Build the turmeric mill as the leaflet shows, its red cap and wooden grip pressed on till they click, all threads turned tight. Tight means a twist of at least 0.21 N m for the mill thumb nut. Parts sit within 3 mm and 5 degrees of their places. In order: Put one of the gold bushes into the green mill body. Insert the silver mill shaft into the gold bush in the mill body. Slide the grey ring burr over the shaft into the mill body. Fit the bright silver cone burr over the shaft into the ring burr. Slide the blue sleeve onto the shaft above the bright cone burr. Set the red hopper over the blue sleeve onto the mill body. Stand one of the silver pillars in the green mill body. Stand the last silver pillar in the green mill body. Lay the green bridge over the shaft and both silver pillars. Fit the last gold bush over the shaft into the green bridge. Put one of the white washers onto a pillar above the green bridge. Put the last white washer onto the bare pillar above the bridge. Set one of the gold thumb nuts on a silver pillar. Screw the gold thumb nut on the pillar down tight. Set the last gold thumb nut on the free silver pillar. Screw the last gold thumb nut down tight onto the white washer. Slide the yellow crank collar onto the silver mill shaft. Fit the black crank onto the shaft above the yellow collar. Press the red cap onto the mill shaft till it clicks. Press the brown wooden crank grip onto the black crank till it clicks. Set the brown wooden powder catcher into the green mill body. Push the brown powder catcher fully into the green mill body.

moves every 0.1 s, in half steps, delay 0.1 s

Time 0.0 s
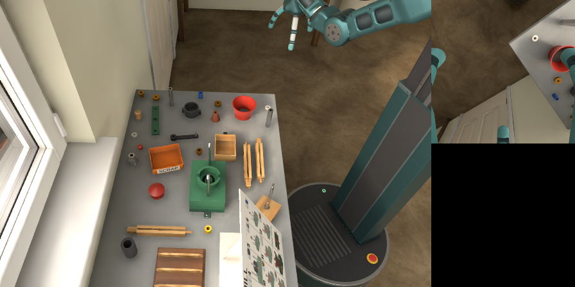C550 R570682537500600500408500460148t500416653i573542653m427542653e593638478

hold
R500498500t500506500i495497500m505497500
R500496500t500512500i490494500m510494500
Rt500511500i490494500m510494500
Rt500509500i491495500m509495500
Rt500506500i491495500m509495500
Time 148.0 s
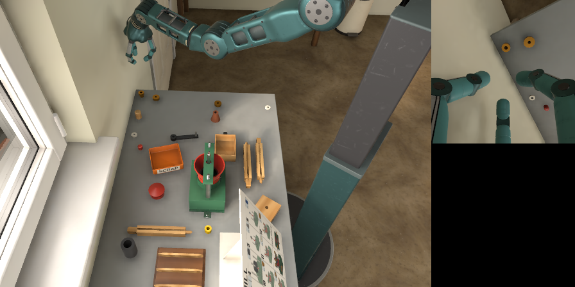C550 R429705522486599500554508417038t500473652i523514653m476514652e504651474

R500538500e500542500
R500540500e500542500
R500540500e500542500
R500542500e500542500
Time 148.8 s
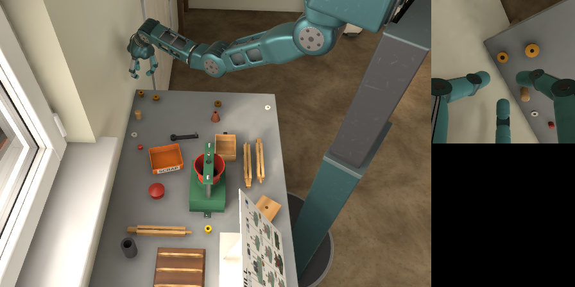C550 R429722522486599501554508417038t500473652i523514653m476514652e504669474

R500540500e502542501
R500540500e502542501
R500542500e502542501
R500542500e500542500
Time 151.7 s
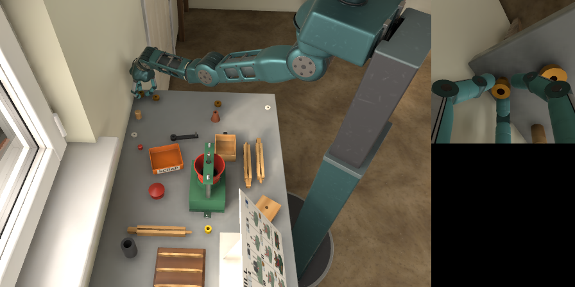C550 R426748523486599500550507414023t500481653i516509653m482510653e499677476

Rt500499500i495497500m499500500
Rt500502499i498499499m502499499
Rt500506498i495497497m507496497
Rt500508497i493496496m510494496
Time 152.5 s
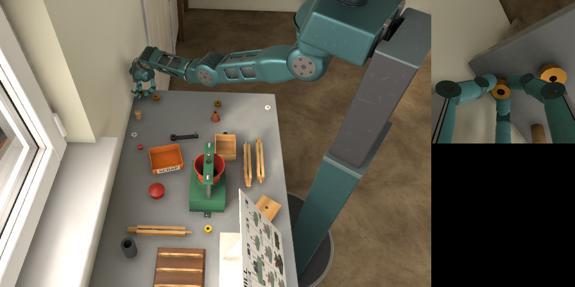C550 R426747523486599500550507414019t500482653i513508652m483510652e499679476

R503454499
R496452500
R494468499
R498486499t500507497i493496496m508494496
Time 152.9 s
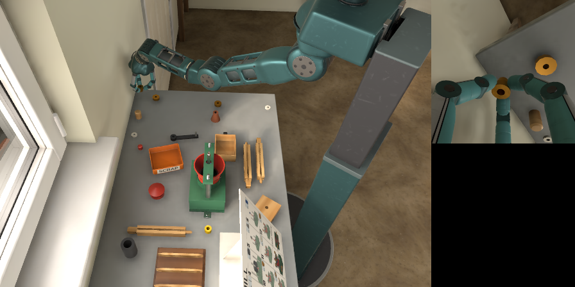C550 R426739523486599500550507414019t500482653i513508652m483510652e500680475

R500498500
hold
Ri494497497m508494496
R500498500m508494496
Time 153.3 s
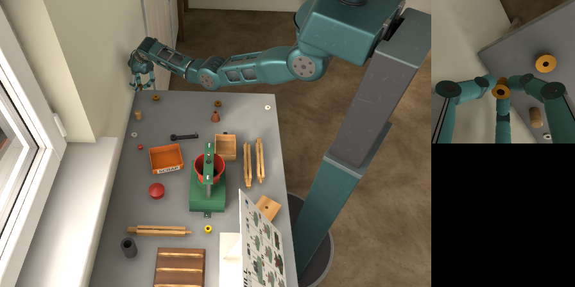C550 R426739523486599500550507414019t500482653i513508652m483510653e500680475

R500494500m508494496e500492500
R500486500m508494496e500484500
R500474500m508494496e500474500
R500464500m508494496e500464500
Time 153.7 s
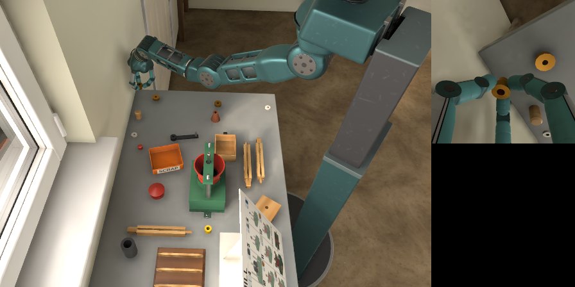C550 R426736523486599500550507414019t500482653i513508652m483510653e500677475

R500454500m508493496e500456500
R500446500m507493496e500454500
R500444500m507493496e500456500
R503450499m507493496e500456500
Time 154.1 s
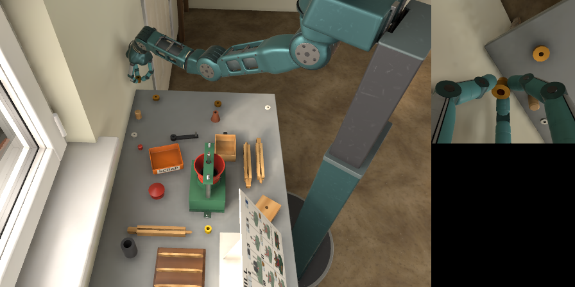C550 R426727523486599500550507414019t500482653i513508652m483510652e500671475

R503454499i495497497m508493496e500456500
R500454500m508493496e500452500
R500454500m508493496e498452499
R500454500m508493496e498452499
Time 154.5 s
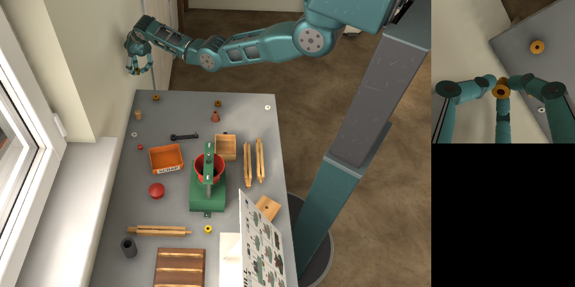C550 R426716523486599500550507414019t500482653i513508652m483510653e500659475

R500454500m508493496e498452499
R500452500i495497498m508493496e498452499
R500450500m508493496e498452499
R500452500m508493496e500452500
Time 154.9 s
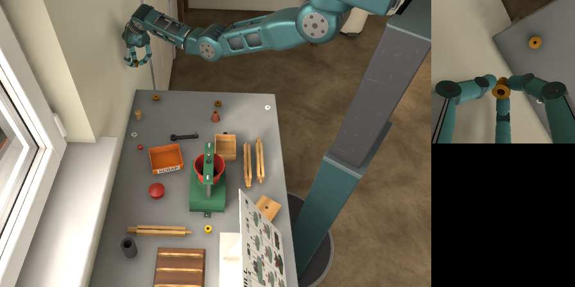C550 R426706523486599500550507414019t500482653i514508652m483510652e500649475

R500454500m508493496e498452499
R500452500m508493496e500454500
R500452500m508493496e500454500
R500454500m508493496e500454500
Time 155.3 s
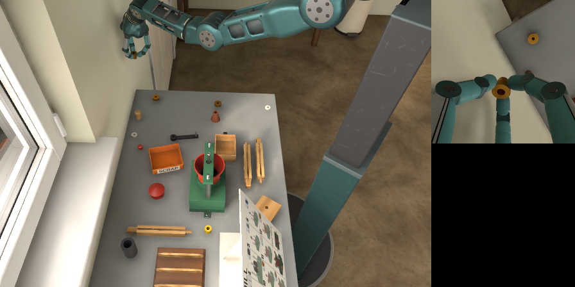C550 R426696523486599500550507414019t500482653i514508652m483510652e500639475

R500456500m508493496e500454500
R500456500m508492496e500454500
R500456500m508492496e500454500
R500462500m508492496e500454500
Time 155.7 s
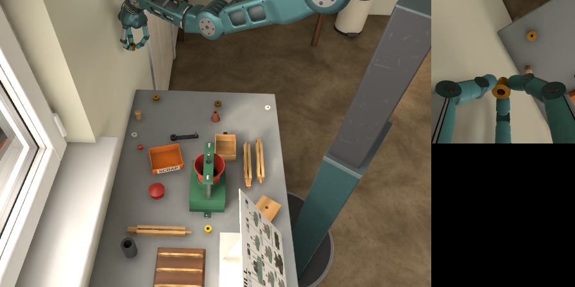C550 R426687523486599500550507414019t500482653i514508652m483510653e500630475

R500472500i495497498m508492496e500462500
R502484501m508492496e500478500
Rm508492496
Rm508492495
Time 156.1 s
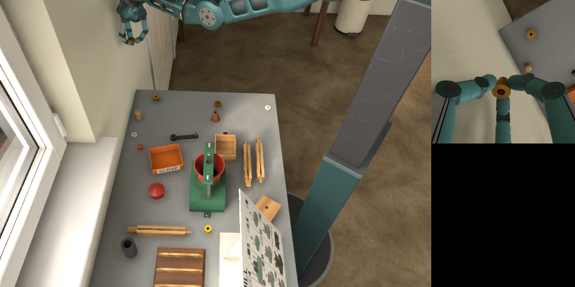C550 R426683523486599500550507414019t500482653i514508653m483510653e500625475

Rm508492495
Rm508492495
Rm507492496
R504494491m507492496
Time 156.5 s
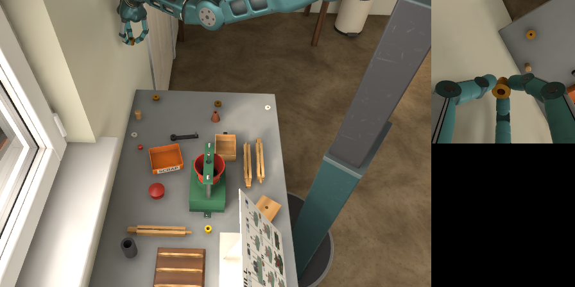C550 R426683523486599500550507414019t500482653i514508653m483510652e500625475

R516484470501498498500i496497498m507492496
R531482446501494498500m507492496
R548488425501492498500t499508496i495497497m508492495
R556496411500490500500t499509496i494496497m509491495
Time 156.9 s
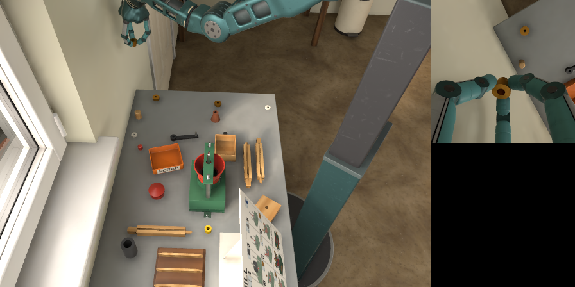C550 R432681514486599500553508415019t500482652i514508653m483510652e507636469

R562500403498490499500t499510496i492496496m510490494
R561502401498490499500m511490494
R561502401499490497500m510490494
R561502402499488497500t499509496m510490494
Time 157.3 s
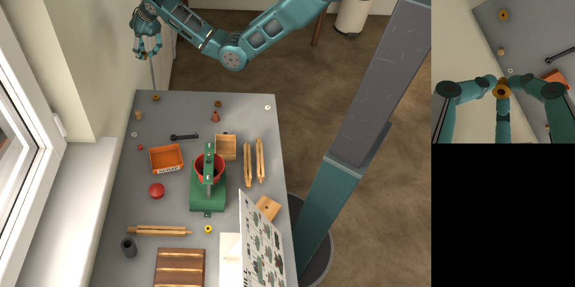C550 R444681494486599499558508419019t500482652i514508652m483510652e519650457

R561502402498488499500t499509496m510490494
R563502401498488499500t499509496m510490494
R563502401498490499500t499509496m510490494
R561502401499490497500t499509496m510490494
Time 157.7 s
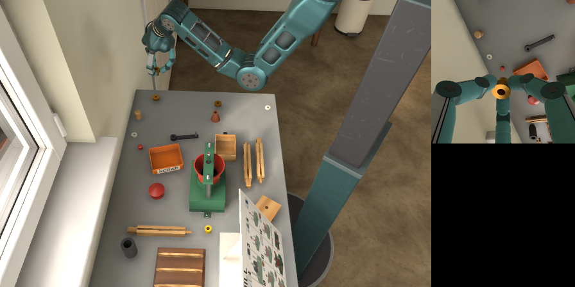C550 R457681474486599498565508424019t500482652i513508652m483510652e532658447

R561502401499490497500m510490494
R561502401498488499500m510490494
R561502401498488499500m510490494
R561502401498490499500m510490494
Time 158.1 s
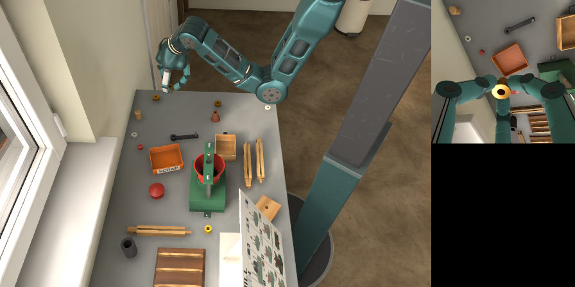C550 R470681454486599497570508429019t500482652i513508652m483510652e545662440

R561502401498490499500m510490494
R561502401498488499500m510490494
R561500401498488499500m510490494
R561500402498490499500m510490494
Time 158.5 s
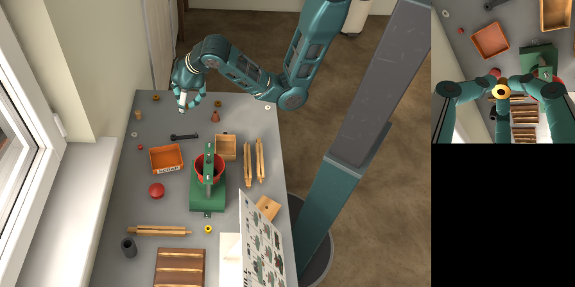C550 R481681436486599496575508434019t500482652i513508652m483510652e553664438

R561502402498490499500m510490494
R557506405498490499500m510490494
R553512414498490499500m510490494
R541518431498492499500m510490494
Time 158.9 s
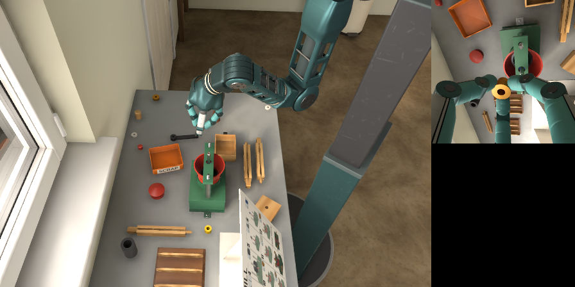C550 R495682415486599495580508440019t500482652i513508652m483510652e561664438

R524528458m510490494
R510528483t499509495m510490494
R503520495t499509495m510490494
R501510498t499509496i493496497m510490494
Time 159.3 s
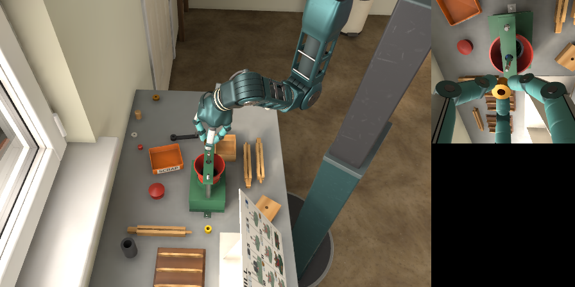C550 R498687409487599494581507442019t500482652i513508652m483510652e563664440

Rt499509496m510490494
Rt499509496m510490494
Rt499509496m510490494
Rt499509496m510490494
R499504502501498498500t499509496m510490494
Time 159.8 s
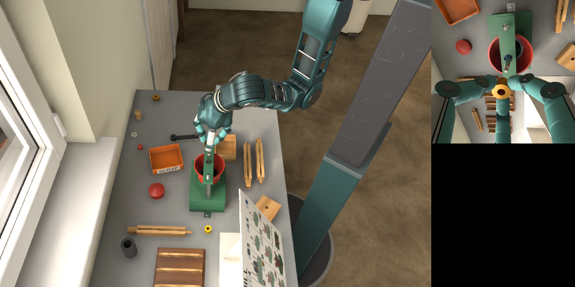C550 R498688409487599494581507442019t500482652i513508653m483510652e563664440

R501514503503498495500t499509496m510490494
R500524504503500493500t499509496m510490494
R501524503t499509496m510490494
R501520503502500496500t499509496m510490494
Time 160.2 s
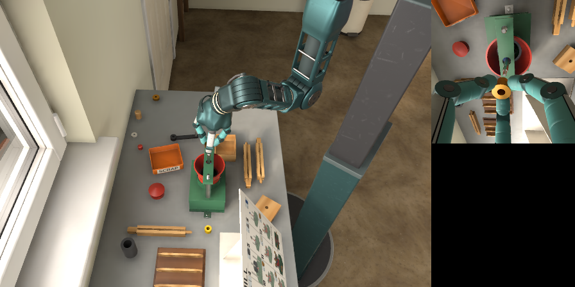C550 R498691409491599495581505442019t500482652i513508653m483510652e564664440

R502518501501500498500t499509496m509490494
R501516503t499509496m509490494
R502518501t499509496m509490494
R500522500t499509496m509490494
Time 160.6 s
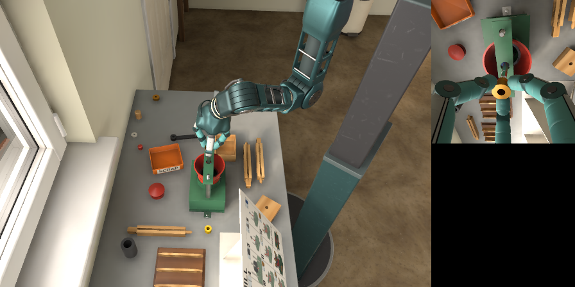C550 R498695410491600496581505442019t500482652i513508653m483510652e565664441

R500532500t499509496m509490494
R499538502t499509496m509490494
R499536502t499509496m509489494
R500528500t499509496m509489494
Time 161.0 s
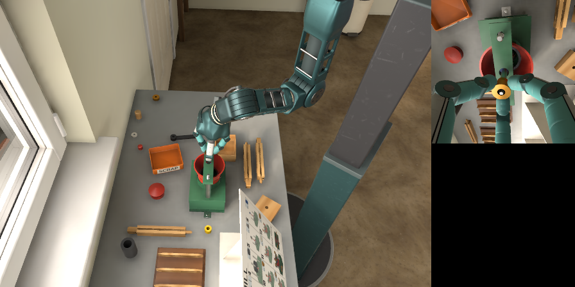C550 R498701410492600496581505442019t500482652i513508653m483510652e567664442

R500520500t499509496m509489494
R500512500t499509496m509489494
R500510500t499509496m509489494
R500510500t499509496m509489494
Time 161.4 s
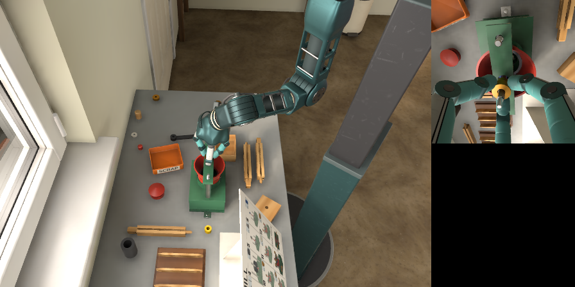C550 R498705410492600496581505442019t500482652i513508653m483510652e567664443

R500514500t499509496m509489494
R500512500t499509496m509489494
Rt499509496m509489494
R500502500t499509496m509489494
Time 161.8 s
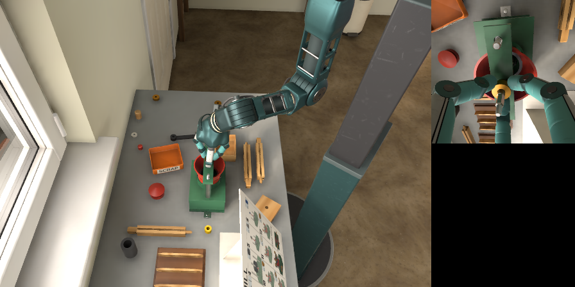C550 R498708410492600496581505442019t500482652i513508653m483510652e568664443

R500500500t499509496m509489494
Rt499509496m509489494
Rt499509496m509489494
R500500500t500505498i496498498m505494497
R500502500t500501500i499500500m501499500
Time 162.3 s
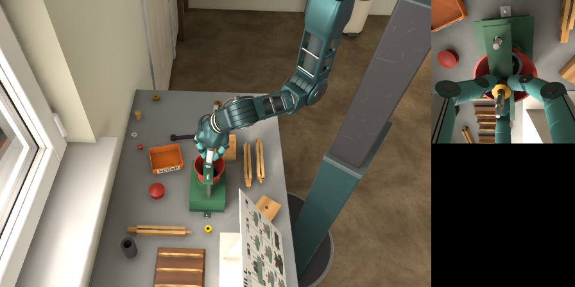C550 R498708410491600496581505442019t500482652i513508653m483510652e568664443

Rt500499500i501500500m499500500
Rt500499500i502501500m499501500
R500498500t500498499i503501500m499501499
R500484500t500498499i503502500m498501499
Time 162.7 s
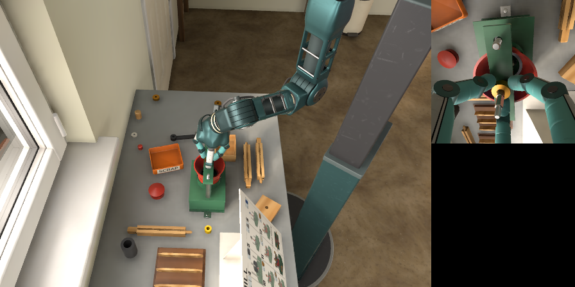C550 R499708410491600496581505442023t500480652i515508652m481511652e568664443

R500466500t500495500i507504500m496502500
R500450500m497502500
R500446500m499500500
R500450500m501500500
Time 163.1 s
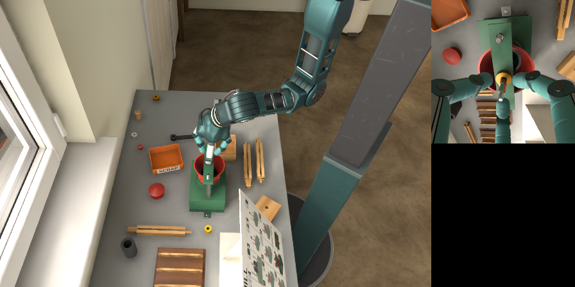C550 R498699410491600496581505442033t500475652i521512652m478513652e566664442

R500464500
R498480499
hold
hold
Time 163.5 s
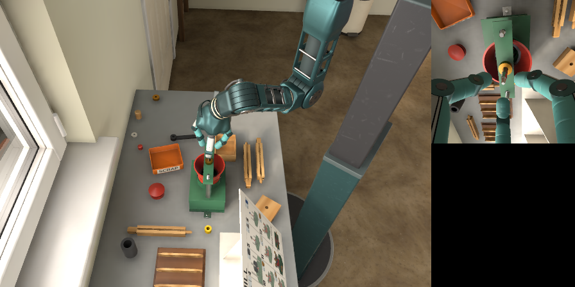C550 R498694410491600496581505442033t500475652i522512652m479512652e564664440

hold
Rt500498501i501501501m498501501
Rt500487504i512507504m488507504
Rt500470505i529517505m470517505
Rt500453501i543525501m457525501
Rt500458497i539523496m461523496
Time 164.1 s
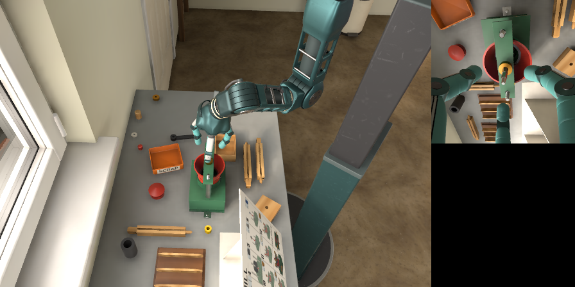C550 R498694410491600496581505442077t500453657i541523658m459524657e564664440

Rt500473495
Rt500486496
Rt500493498
hold
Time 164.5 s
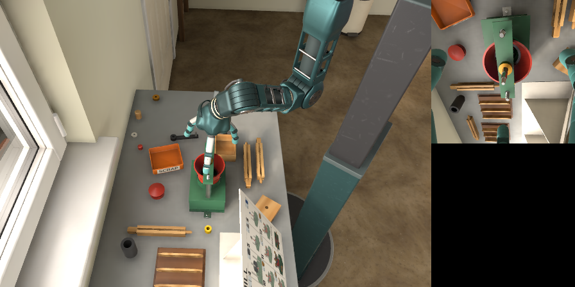C550 R498694410491600496581505442148t500415652i572542653m428542653e564664440

Rt500499500
R495500506t500511500i497498500m504498500
R478502519500504500500t500514500i492495500m509495500
R458504534500508500500t500512500i490494500m510494500
